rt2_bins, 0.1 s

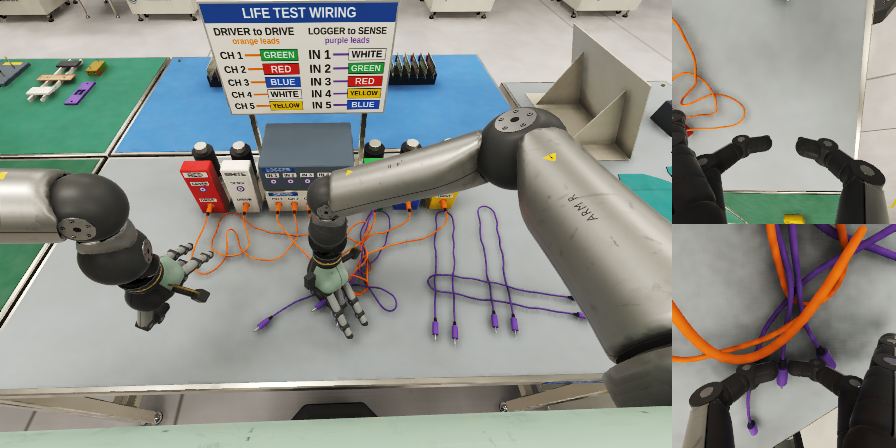R 410 15 3, -25 5 -97, -71 -68 15, 8, tips 0 -15 128, 23 101 131, 0 11 130, -23 99 133. L 375 310 134, 17 16 -97, -93 35 -10, 24, tips 0 21 129, 23 -102 129, 0 -20 131, -23 -103 129. Base. Head -2 53. Camera 129 0 692, 60 -2 -80, -3 -100 0

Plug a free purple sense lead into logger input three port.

0 128 128 128 128 128 128 255 128 128 128 128 126 129 128 128 128 128 126 130 128 128 128 128 128 128 208 128 128 128 128 128 128 128 128 128 128 128 128 128 128 128 128 128
